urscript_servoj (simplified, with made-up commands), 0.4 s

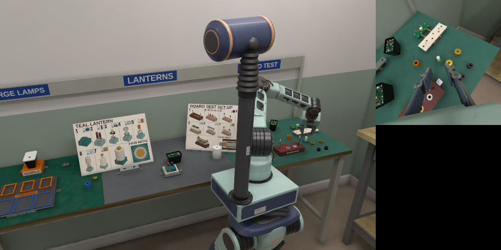R joints 29 70 -63 86 -75 -55 -82, 377 -628 108, 42 -40 -81, -69 -73 0, 41. Torso joints 377. Base. Camera -801 632 907, 84 -34 -42, -39 -92 -2
servoj([0.5090, 1.2133, -1.0996, 1.5075, -1.3107, -0.9552, -1.4298])
rq_move(180)
set_torso([0.377])
set_base([0.000, 0.000, 0.0000])

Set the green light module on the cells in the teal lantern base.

servoj([0.5243, 1.2324, -1.0888, 1.4832, -1.3008, -0.9461, -1.4259])
